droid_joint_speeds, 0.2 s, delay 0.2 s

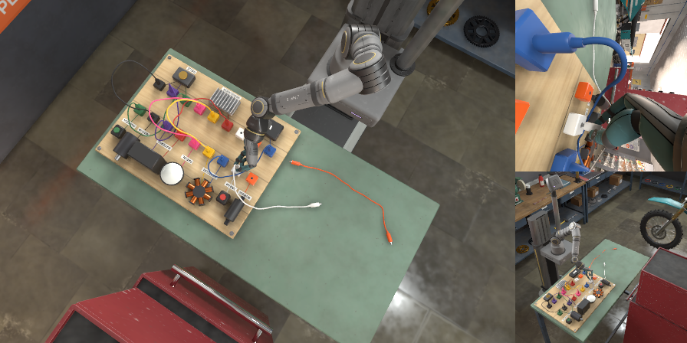R joints -30 47 -61 113 -54 -54 11, 575 -131 51, 56 -42 -71, 66 75 7, 2, tips 13 29 104, 13 49 106, 6 38 53. Torso joints 531. Base. Camera 787 75 1159, -20 -12 -97, -53 85 0

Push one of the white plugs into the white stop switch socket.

[0.45, 0.20, 0.11, -0.46, -0.44, -0.64, -0.11, 1.00, 0.006, 0.018, -0.012, 0.008, -0.019, -0.014, 0.000, 0.000, 0.000, 0.000, 0.000, 0.000, 0.00]
